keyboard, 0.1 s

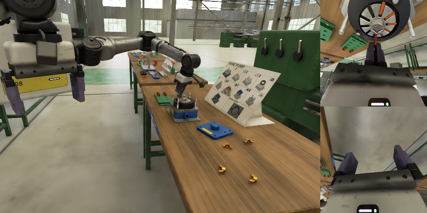R -203 125 349, 0 100 0, -72 0 -70, 94. L 112 301 1026, -25 94 23, -68 0 -73, 4. Camera 1256, 1 36 93, 100 -2 0

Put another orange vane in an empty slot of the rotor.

L> f1 x4
